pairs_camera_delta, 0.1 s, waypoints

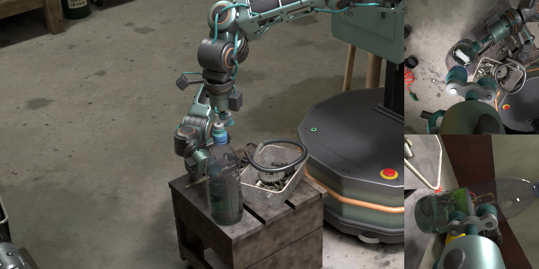R 36 107 1618, 40 46 -79, -8 -84 -53, 0. L 49 -14 1526, 9 84 53, 41 -52 75, 0. Camera 1353, -9 -84 -53

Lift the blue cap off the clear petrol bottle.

R: position x=+0 y=+0 z=+1 rotation rx=+0.2 ry=-0.2 rz=+0.2 | L: position x=-12 y=-4 z=+0 rotation rx=-1.2 ry=-25.2 rz=-15.7
